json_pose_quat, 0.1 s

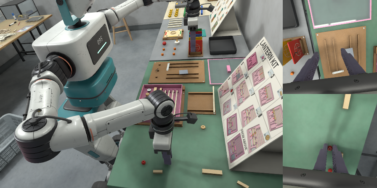R 449 -330 21, 0 0 -100, 2 -100 0, 15. L 517 305 123, 0 0 -100, 2 -100 0, 67. Base. Camera 548 -725 647, -27 74 -62, 96 22 -16
{"right": {"position": [0.449, -0.330, 0.021], "rotation": [0.001, 1.000, 0.009, 0.000], "gripper": 0.015}, "left": {"position": [0.517, 0.305, 0.123], "rotation": [0.000, 1.000, 0.008, 0.001], "gripper": 0.067}, "base": [0.000, 0.000, 0.000]}

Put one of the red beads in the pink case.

{"right": {"position": [0.442, -0.312, 0.049], "gripper": 0.011}, "left": {"position": [0.516, 0.305, 0.123]}}
